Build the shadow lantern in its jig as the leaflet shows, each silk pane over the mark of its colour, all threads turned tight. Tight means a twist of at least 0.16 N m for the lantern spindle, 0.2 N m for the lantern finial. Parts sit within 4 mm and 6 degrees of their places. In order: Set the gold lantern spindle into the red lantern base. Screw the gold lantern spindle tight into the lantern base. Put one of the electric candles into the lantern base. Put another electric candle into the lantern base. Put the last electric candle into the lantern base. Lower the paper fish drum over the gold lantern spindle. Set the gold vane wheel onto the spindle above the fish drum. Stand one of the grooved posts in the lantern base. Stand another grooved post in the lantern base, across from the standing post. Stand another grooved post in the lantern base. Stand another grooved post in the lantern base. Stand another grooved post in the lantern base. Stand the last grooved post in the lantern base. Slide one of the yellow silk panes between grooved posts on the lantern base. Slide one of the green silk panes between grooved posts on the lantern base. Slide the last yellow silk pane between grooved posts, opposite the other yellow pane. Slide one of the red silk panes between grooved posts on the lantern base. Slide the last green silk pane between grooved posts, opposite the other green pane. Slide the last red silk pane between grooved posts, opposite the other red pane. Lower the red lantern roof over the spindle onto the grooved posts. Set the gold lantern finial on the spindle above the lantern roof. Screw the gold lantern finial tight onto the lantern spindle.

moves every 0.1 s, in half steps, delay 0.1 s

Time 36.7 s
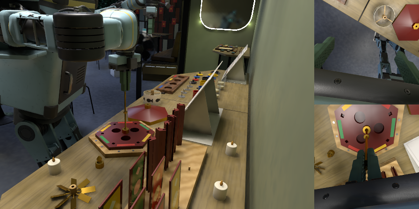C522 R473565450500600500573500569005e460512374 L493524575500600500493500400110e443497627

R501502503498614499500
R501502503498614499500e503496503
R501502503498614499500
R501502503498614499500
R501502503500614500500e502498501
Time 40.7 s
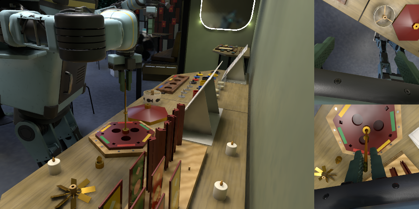C522 R473566450500600499567501574014e461512375 L493524575500600500493500400110e443497627

R500500500502388501500
R500502500500388500500
R500500500500388500500e502496501
R500500500500396500500
R500500500500434500500
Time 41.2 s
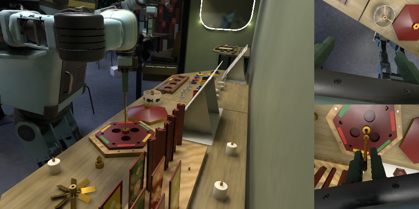C522 R474566450500600500472500596014e461512375 L493524575500600500493500400110e443497627

hold
hold
hold
R500500500500546500486
R500500500500592500500
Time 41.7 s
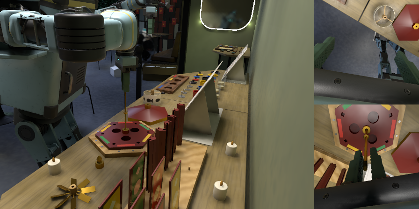C522 R474566450501600500465500594013e461512375 L493524575500600500493500400110e443497627

R500500500500610500500e500496500
R500500500500612500500
R501500503498612499500
R501500503498612499500
R502500501498612499500e501494503
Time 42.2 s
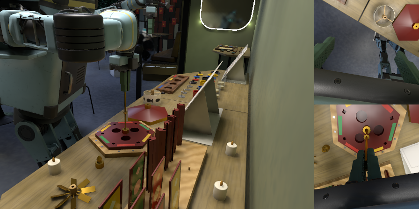C522 R473566450500600500569500572005e461513375 L493524575500600500493500400110e443497627

R502500501498612499500
R501500503498612499500
R499500502498612499500e504496501
R501500503500612500500
R502500501500612500500
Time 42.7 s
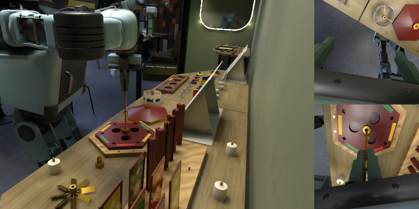C522 R473566450500600500597500477005e460512374 L493524575500600500493500400110e443497627

R501500503498612499500
R501500503498612499500e501494503
R502500501500612500500
R502500501500612500500
R502500501498614499500
